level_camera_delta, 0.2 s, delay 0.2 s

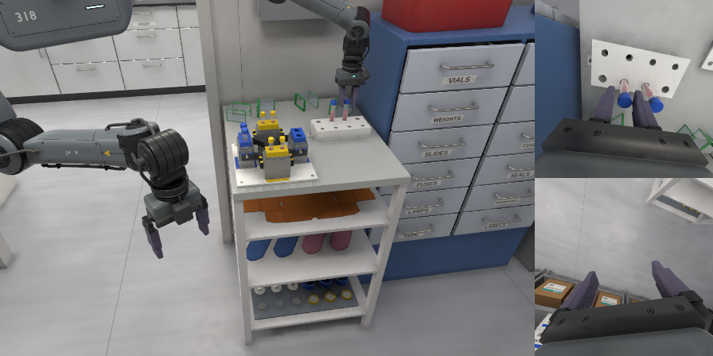R -182 547 539, 0 100 0, 79 0 62, 94. L 285 570 1243, 0 100 0, -99 0 -14, 33. Base. Camera 679, -1 59 81, 100 1 0

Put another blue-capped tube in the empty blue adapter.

R500500500 L500495500500500500467 B500500500
